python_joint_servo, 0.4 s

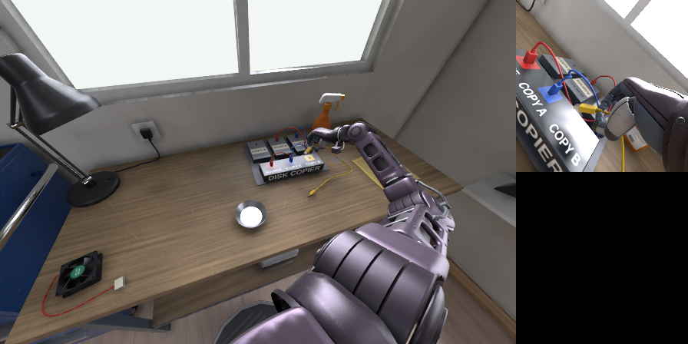R joints -21 63 40 81 90 -51 -32, 418 -570 91, 34 2 -94, 94 -2 34, 0, tips 14 28 90, 16 40 91, 5 38 53, -9 36 47, -19 35 43. Torso joints 602. Base. Head -39 46. Camera 113 -54 524, 54 -43 -72, -62 -78 0
arm.servo_j([-0.369, 1.101, 0.703, 1.413, 1.577, -0.887, -0.558])
arm.gripper.move(0.000)
arm.move_thumb(0.014, 0.028, 0.090)
arm.move_index(0.016, 0.040, 0.091)
arm.move_middle(0.005, 0.038, 0.053)
arm.move_ring(-0.009, 0.036, 0.047)
arm.move_little(-0.019, 0.035, 0.043)
torso.move(0.602)
base.move(0.000, 0.000, 0.000)
head.move(-0.674, 0.801)

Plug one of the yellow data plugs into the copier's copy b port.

arm.servo_j([-0.482, 1.023, 0.772, 1.660, 1.225, -0.733, -0.555])
arm.move_thumb(0.015, 0.038, 0.086)
arm.move_index(0.018, 0.032, 0.085)
arm.move_middle(0.005, 0.038, 0.054)
arm.move_ring(-0.009, 0.036, 0.048)
arm.move_little(-0.018, 0.035, 0.043)
